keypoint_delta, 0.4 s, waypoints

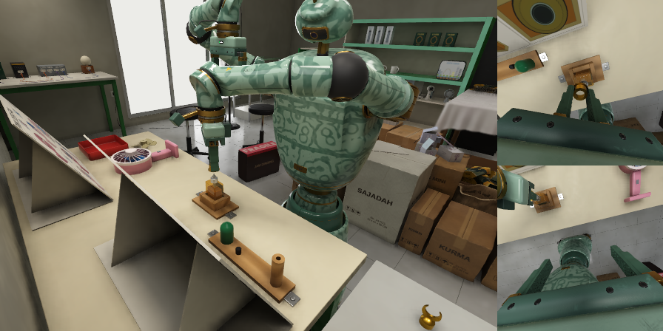R -59 125 822, 0 100 0, -69 0 72, 110. L -84 308 616, 1 100 -1, -24 1 97, 24. Base. Camera 444, 1 45 89, 100 -2 0

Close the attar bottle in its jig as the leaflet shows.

R500500499 L496512508505499479494500523 B500500500
